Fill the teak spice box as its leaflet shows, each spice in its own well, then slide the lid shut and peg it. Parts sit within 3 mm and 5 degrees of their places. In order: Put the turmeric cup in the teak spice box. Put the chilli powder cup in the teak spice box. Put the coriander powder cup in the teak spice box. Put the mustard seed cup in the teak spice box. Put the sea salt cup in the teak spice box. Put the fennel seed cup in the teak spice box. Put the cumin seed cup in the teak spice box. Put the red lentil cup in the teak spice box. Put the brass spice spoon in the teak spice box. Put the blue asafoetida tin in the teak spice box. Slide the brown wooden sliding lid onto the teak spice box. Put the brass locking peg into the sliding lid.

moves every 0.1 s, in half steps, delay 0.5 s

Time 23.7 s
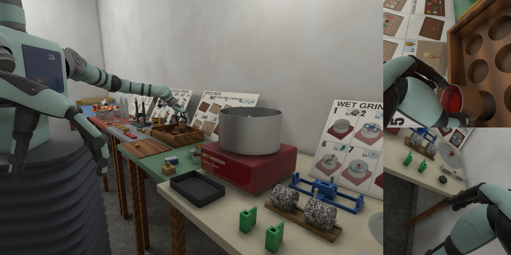C514 R461526308500600500599500511081t513490603i518589604m503590605e383435293 L483570558507598519407500536025t513487604i512437605m505462553e393510537

hold
L500496497
Lt501481496i503519496
Lt501482496i503518496
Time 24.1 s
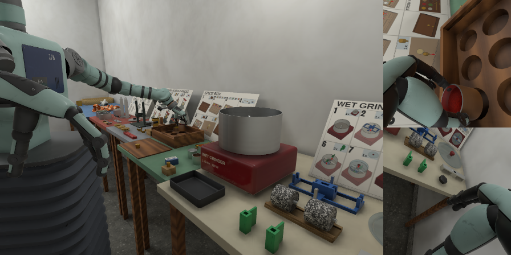C514 R461526308500600500599500511081t513490603i518589604m503590605e383435293 L483573558507598519407499536024t513487604i514437605m505462553e393512536

Li503517496
Lt501483497i502517496
Lt501482497i502518496
L498502499t501480496i501519495
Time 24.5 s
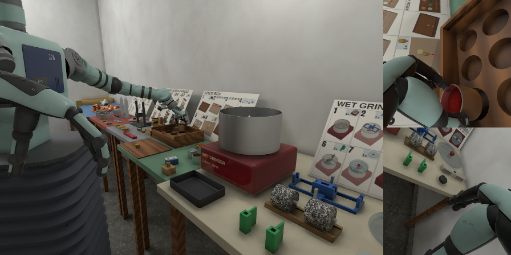C514 R461527308500600500599500511081t513490603i518589604m503590605e383435293 L483573558507598520407499536024t513486605i512437605m505462553e393512536

L501510498
L501514498
L498516499
L498518499
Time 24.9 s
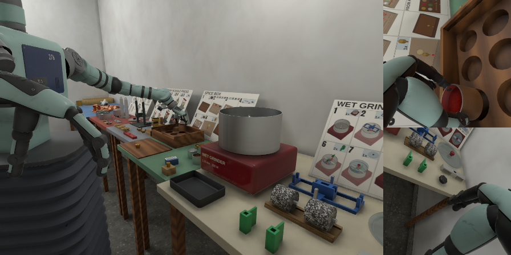C514 R461526308500600500599500511081t513490603i518589604m503590605e383435293 L483573558507598520407499536024t513486604i514436605m505462553e393512536

L498520499t501481496i503518496
L497514500
L498504499
L498498499
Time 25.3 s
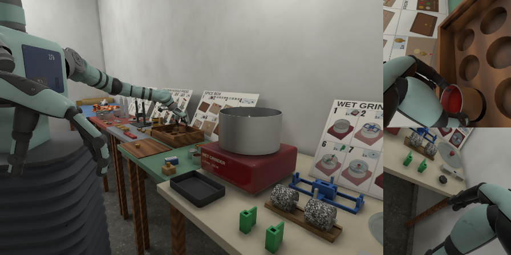C514 R461526308500600500599500511081t513490603i518589604m503590605e383435293 L484576558507598519407499536024t513487604i512437605m505462553e394513535

hold
hold
Lt501490499i501510499
Lt501500500i500501500
